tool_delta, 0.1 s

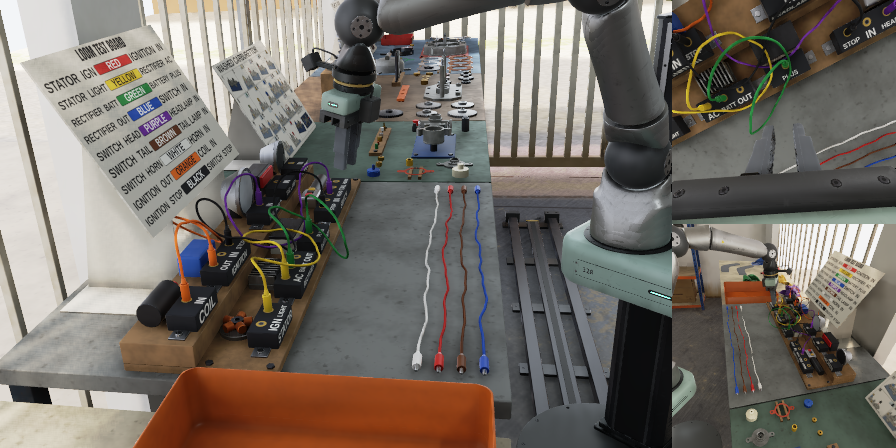R -3 337 1082, -14 99 9, 53 0 85, 19. Base. Camera 527, -2 39 92, 100 5 0

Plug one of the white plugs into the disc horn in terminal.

R476482498498488514500 B500500500
